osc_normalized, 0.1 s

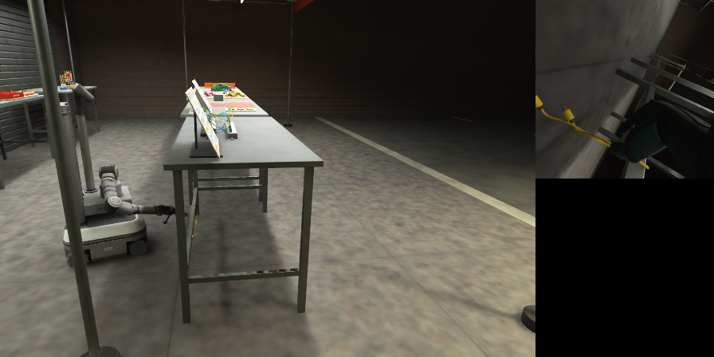R 524 -87 192, 88 -23 -42, 26 97 0, 9, tips 13 24 105, 13 54 106, 5 37 63. Base. Camera 20 -2366 1203, 43 85 -31, 90 -44 2

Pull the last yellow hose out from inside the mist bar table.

[0.032, -0.007, -0.016, 0.000, 0.000, 0.000, 0.78, 0.000, 0.000, 0.000, 0.000, 0.000, 0.000, 0.000, 0.000, 0.000, 0.000, 0.000, 0.000]
